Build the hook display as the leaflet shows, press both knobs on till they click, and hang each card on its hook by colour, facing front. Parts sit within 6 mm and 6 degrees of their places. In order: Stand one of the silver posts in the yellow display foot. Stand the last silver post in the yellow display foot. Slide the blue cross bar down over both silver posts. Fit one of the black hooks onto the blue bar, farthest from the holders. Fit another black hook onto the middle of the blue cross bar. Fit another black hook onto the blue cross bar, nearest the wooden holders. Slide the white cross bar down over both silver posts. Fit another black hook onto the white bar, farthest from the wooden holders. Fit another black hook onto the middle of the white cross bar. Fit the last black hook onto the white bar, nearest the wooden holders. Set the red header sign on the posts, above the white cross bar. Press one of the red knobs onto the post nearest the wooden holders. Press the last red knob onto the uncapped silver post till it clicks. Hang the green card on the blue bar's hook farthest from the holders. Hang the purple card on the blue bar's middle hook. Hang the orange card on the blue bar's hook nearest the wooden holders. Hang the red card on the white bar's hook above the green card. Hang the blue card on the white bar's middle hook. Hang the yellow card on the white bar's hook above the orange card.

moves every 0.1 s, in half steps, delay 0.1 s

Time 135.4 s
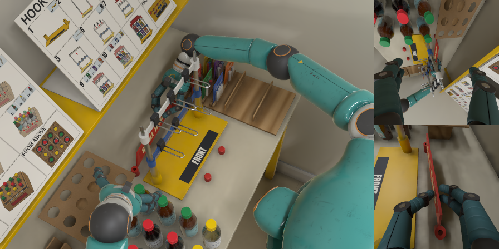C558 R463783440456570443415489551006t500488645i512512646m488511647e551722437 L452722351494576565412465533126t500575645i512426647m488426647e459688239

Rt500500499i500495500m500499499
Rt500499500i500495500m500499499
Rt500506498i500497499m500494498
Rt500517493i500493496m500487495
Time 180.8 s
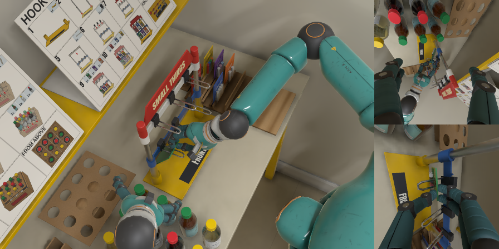C558 R478761398436575520433434534000t500494645i512509646m488508646e568701437 L464722345494576565412465533126t500575645i512426647m488426647e471688233

hold
Rt500507497i500494498m500494498
Rt500499500i500499500m500499500
Rt500499500i500501500m500501500
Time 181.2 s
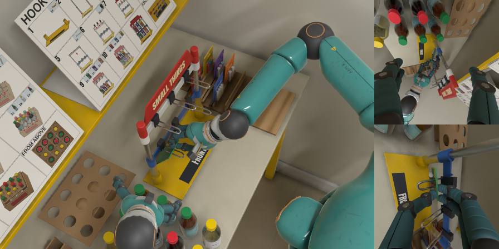C558 R478761398436575520433434534000t500493645i512509646m488509647e567701437 L464722345494576565412465533126t500575645i512426647m488426647e471688233

Rt500498500i500503500m500503500
Rt500497500i500504500m500504500
Rt500491500i500508500m500508500
Rt500491500i500507500m500506500
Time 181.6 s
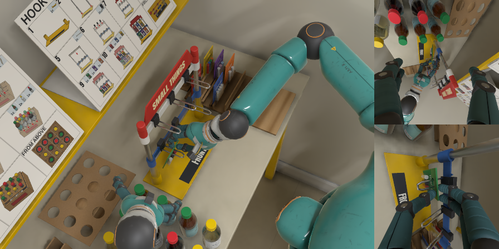C558 R478761398436575520433434534006t500489646i512512646m488512647e567701437 L464722345494576565412465533126t500575645i512426647m488426647e471688233

Ri500504500
hold
hold
hold
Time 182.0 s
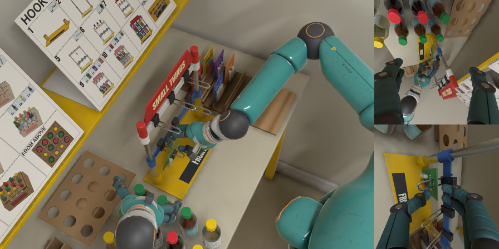C558 R478761398436575520433434534019t500482646i512517646m488517647e567701437 L464722345494576565412465533126t500575645i512426647m488426647e471688233

hold
hold
hold
R503498499
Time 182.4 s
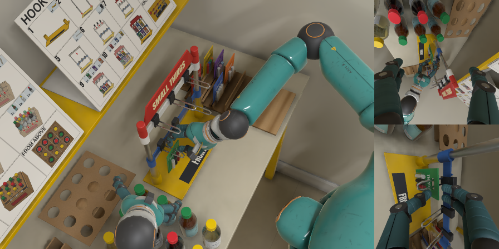C558 R478761398436575520433434534019t500481646i512517646m488517647e567701437 L464722345494576565412465533126t500575645i512426647m488426647e471688233

R514484492
R527468487e509474504
R540462479e513468505
R552468477500500496500
